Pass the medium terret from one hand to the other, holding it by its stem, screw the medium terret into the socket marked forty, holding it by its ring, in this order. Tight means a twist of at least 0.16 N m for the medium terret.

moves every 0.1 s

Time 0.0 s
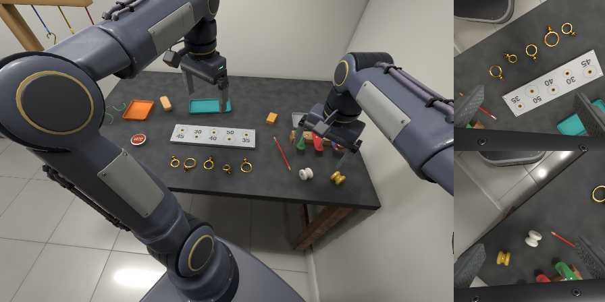C552 R560611334500600500423500564110e561544256 L486592364500600500423500564110e452539293

R500499499500500500460 L500499498500500500460
R492502502501499500460 L497500500500497499460
R480507507503497500460 L493502503500493499460
R464513513505494501500 L488505507501487498460
R453517519506492501460 L484507510501482497460
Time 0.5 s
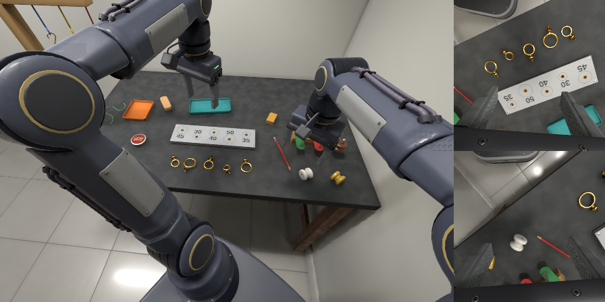C552 R550615338499600505419497559083e558545257 L483594366502600501415502553070e452539293

R446520522506491501460 L481508511500480496460
R444521523507490501460 L480508512500480496461
R444523523508490501468 L480508512500479497500
R447523522508491500500 L481508511499480497500
R446525522508491500500 L483507510499482497500
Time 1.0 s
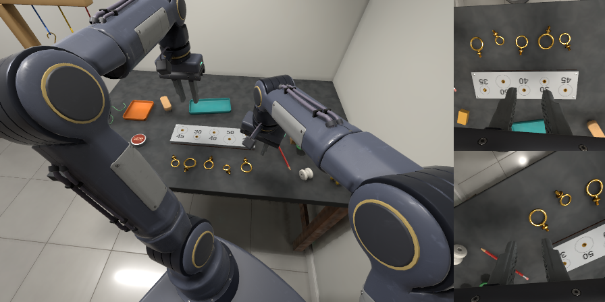C552 R521628350497599516410490543030e546551267 L472598373508600501402508519030e453538294

R446526523508490500500 L487504507500487497500
R448527522508490500500 L493502503500492498500
R448530522508491499500
R453533522508491499500
R456537521507491499500
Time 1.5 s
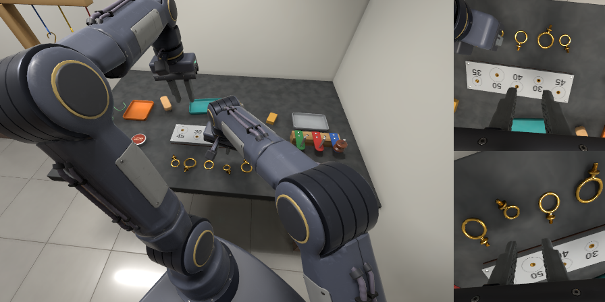C552 R494644362494596528404487526030e531564276 L470599374511599502401510508030e454538295

R466536518506494499500
R479531512
R492519506
hold
hold
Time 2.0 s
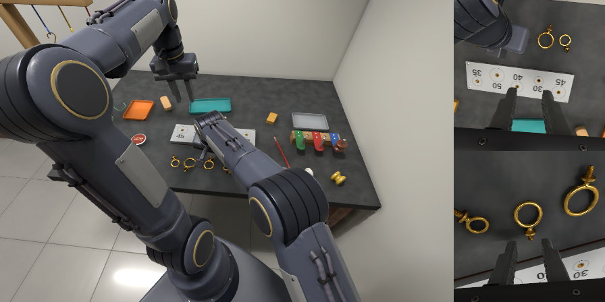C552 R486656367494595531403487522030e523576282 L470599374511599502401510509030e454538295

hold
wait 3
R501499498 L500498498
hold
R500498498
L500499498
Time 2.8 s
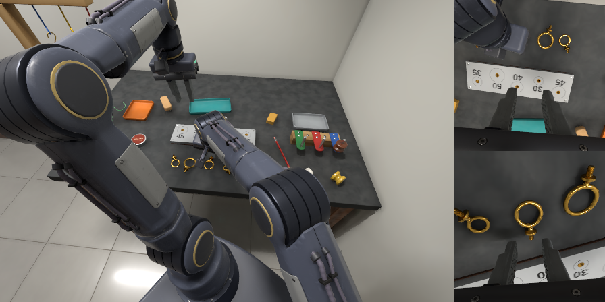C552 R486655367494595531403487522030e524575281 L470599374511599502401510509030e454538295

hold
R500500500500499500487
R500505504
R500510507
R500514508
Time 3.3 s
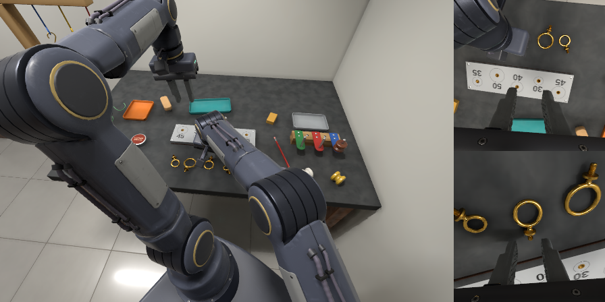C552 R486658368494595531403487521022e523578283 L470599374511599502401510509030e454538295

R499513508500499501500
R499512506
R500510503
R500507501501500500500
R500504501501500500483
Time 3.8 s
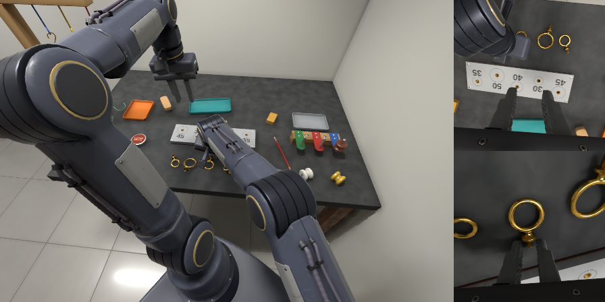C552 R486664371493595531403486521017e523584286 L470599374511599502401510509030e454538295

hold
R500500499
hold
hold
hold
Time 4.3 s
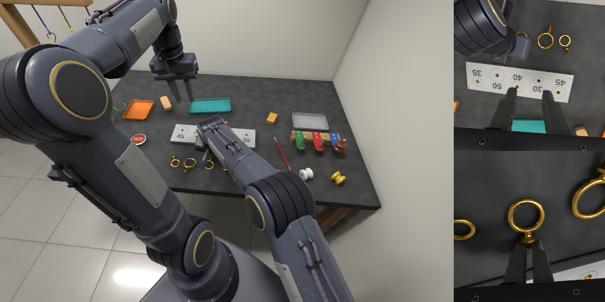C552 R486664372493595531403486521007e523585286 L470599374511599502401510509030e454538295

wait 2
R500495498 L501500496
R500490497500502502500 L502502494
R498482497500509511500 L504504491
R496478496499517522500 L504505490
R495475495496523531500 L504506489
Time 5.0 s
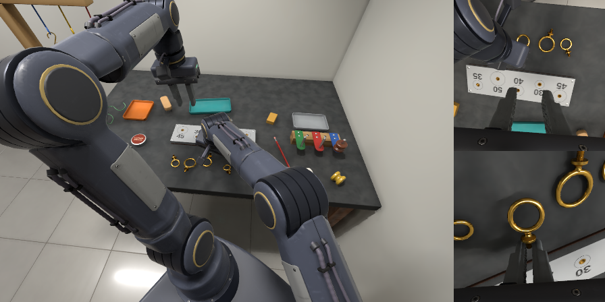C552 R485660371486594532407476529007e528578285 L471601372511599502401510509030e453538293

R493474495493525536500 L504506489
R492473495490525537500 L504506489
R492473494487524538500 L504506490
R492473493483522538500 L504507490
R492473492480520538500 L504507490
